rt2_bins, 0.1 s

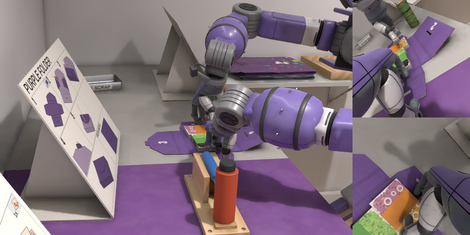R 550 -68 9, -8 32 -94, 24 -91 -33, 29, tips 16 17 107, 16 77 108, 6 44 75, -10 40 66. L 548 115 0, 0 -11 -99, 0 99 -11, 31, tips 16 -14 107, 16 -78 107, 6 -44 74, -9 -40 66. Base. Camera 828 1099 481, -15 -93 -35, -99 15 3

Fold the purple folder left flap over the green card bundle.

0 128 128 128 128 128 128 172 128 128 128 128 128 128 128 128 128 128 128 128 128 128 131 113 127 128 175 128 128 128 128 128 128 128 128 128 128 128 128 128 128 128
